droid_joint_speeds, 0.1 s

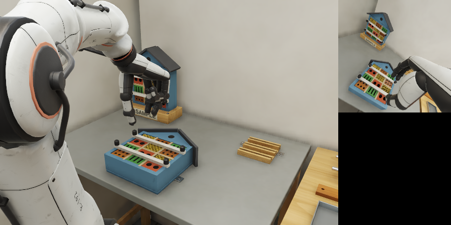R joints -45 -25 121 -41 63 26, 396 263 1056, 0 1 -100, 98 20 1, 61, tips 21 25 177, 34 108 178, 9 108 178, -14 57 93, -31 56 85. Torso joints 392. Base. Camera -73 -354 1384, 63 67 -39, 73 -69 -2

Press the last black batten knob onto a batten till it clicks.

[0.01, -0.01, 0.01, 0.01, -0.01, -0.01, 0.55, 0.000, 0.000, 0.000, 0.000, 0.000, 0.000, 0.000, 0.000, 0.000, 0.000, 0.000, 0.000, 0.000, 0.000, 0.000, 0.000, 0.000, 0.000, 0.00]
